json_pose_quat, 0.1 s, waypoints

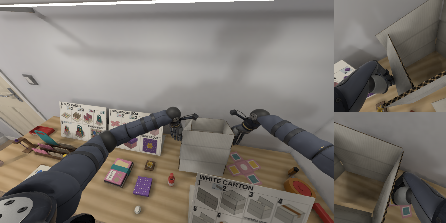R 617 -225 1011, -48 23 -85, 87 -4 -50, 0, tips 13 51 121, 21 47 124, 4 51 125, -13 51 121, -28 53 110. L 557 63 1014, -33 -20 -92, -93 -12 36, 0, tips 12 -51 121, 21 -44 123, 4 -53 126, -12 -51 122, -28 -53 109. Base. Camera 133 24 1564, 75 21 -63, 27 -96 0
{"right": {"position": [0.617, -0.225, 1.011], "rotation": [0.258, -0.712, -0.645, 0.102], "gripper": 0.000, "thumb": [0.013, 0.051, 0.121], "index": [0.021, 0.047, 0.124], "middle": [0.004, 0.051, 0.125], "ring": [-0.013, 0.051, 0.121], "little": [-0.028, 0.053, 0.110]}, "left": {"position": [0.557, 0.063, 1.014], "rotation": [0.186, 0.747, -0.635, -0.063], "gripper": 0.000, "thumb": [0.012, -0.051, 0.121], "index": [0.021, -0.044, 0.123], "middle": [0.004, -0.053, 0.126], "ring": [-0.012, -0.051, 0.122], "little": [-0.028, -0.053, 0.109]}, "base": [0.000, 0.000, 0.000]}

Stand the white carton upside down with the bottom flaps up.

{"right": {"position": [0.594, -0.224, 1.006], "rotation": [0.249, -0.713, -0.650, 0.085], "thumb": [0.019, 0.075, 0.106], "index": [0.019, 0.031, 0.116], "middle": [0.005, 0.041, 0.120], "ring": [-0.013, 0.052, 0.121]}, "left": {"position": [0.535, 0.059, 1.008], "rotation": [0.172, 0.748, -0.639, -0.048], "thumb": [0.019, -0.076, 0.106], "index": [0.019, -0.031, 0.116], "middle": [0.005, -0.041, 0.120], "ring": [-0.012, -0.052, 0.122], "little": [-0.027, -0.054, 0.109]}, "base": [0.000, 0.000, 0.001]}
